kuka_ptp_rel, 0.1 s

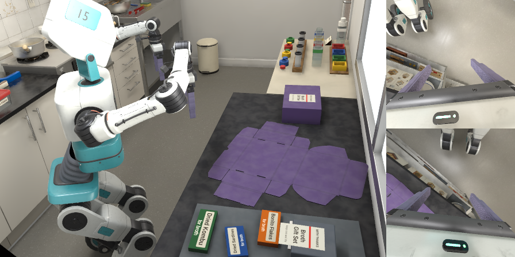R joints 111 18 -86 88 -70 101 -108, 437 -47 139, 0 0 -100, 0 100 0, 128. L joints 147 69 -128 101 111 -103 28, 394 408 136, 0 0 -100, 0 100 0, 128. Torso joints 199. Base. Camera 169 -1376 832, 18 84 -51, 96 -25 -8

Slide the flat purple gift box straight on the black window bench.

R: PTP_REL {A1 0.08, A2 0.04, A3 0.05, A4 0.19, A5 0.04, A6 0.01, A7 0.16}
L: PTP_REL {A1 0.16, A2 0.16, A3 0.03, A4 0.17, A5 -0.03, A6 -0.11, A7 0.07}
SET_base({forward 28.2, left 0.0, turn_left 0.08})
